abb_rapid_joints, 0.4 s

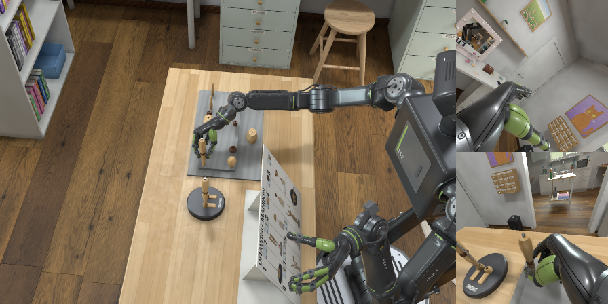R joints 39 35 -17 58 76 -49 11, 654 -328 75, 20 68 -70, 96 -27 1, 5, tips 16 33 124, 16 62 125, 7 44 71, -10 40 64, -21 39 57. L joints 44 26 -10 127 -14 -83 113, 555 304 486, 98 -22 2, -22 -97 -9, 96, tips 15 12 123, 21 -106 124, 4 -106 125, -13 -107 122, -28 -104 102. Torso joints 475. Base. Camera 839 824 1599, -14 -60 -79, -98 20 3
T_ROB_R: MoveAbsJ [38.8,35.3,-16.6,57.6,75.8,-48.8,11.0], vmax, fine, tool0;
T_ROB_R: g_MoveTo 5.1;
T_ROB_R: Set_thumb [15.6,32.8,123.6];
T_ROB_R: Set_index [16.0,61.9,124.6];
T_ROB_R: Set_middle [6.5,43.9,71.3];
T_ROB_R: Set_ring [-9.6,40.2,63.9];
T_ROB_R: Set_little [-21.0,39.1,57.5];
T_ROB_L: MoveAbsJ [43.8,25.7,-9.5,127.1,-13.6,-83.0,112.9], vmax, fine, tool0;
T_ROB_L: g_MoveTo 96.0;
T_ROB_L: Set_thumb [15.0,12.0,123.1];
T_ROB_L: Set_index [21.1,-105.7,124.2];
T_ROB_L: Set_middle [4.0,-106.2,125.3];
T_ROB_L: Set_ring [-12.6,-106.9,121.5];
T_ROB_L: Set_little [-28.1,-104.4,102.2];
Set_torso [474.7];
Set_base [0.0,0.0,0.0];

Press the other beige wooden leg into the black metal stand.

T_ROB_R: MoveAbsJ [38.9,35.2,-16.5,57.4,75.9,-48.8,10.8], vmax, fine, tool0;
T_ROB_R: g_MoveTo 0.0;
T_ROB_R: Set_thumb [15.6,37.8,122.6];
T_ROB_R: Set_index [16.6,57.0,123.1];
T_ROB_R: Set_middle [6.6,43.9,66.3];
T_ROB_R: Set_ring [-9.5,39.9,58.7];
T_ROB_R: Set_little [-20.6,39.5,53.5];
Set_base [0.0,0.1,0.0];
